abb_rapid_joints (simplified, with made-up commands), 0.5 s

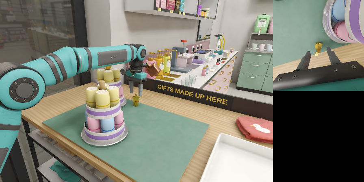R joints -17 27 64 0 88 3, 883 258 95, 0 0 -100, -24 97 0, 54. Camera 384 -461 446, 53 76 -36, 82 -57 1
MoveAbsJ [-17.4,26.8,64.4,0.1,88.5,3.4], v10, fine, tool0;
g_MoveTo 53.8;

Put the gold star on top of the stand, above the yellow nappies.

MoveAbsJ [-17.4,26.5,68.0,0.2,85.0,3.4], v80, fine, tool0;
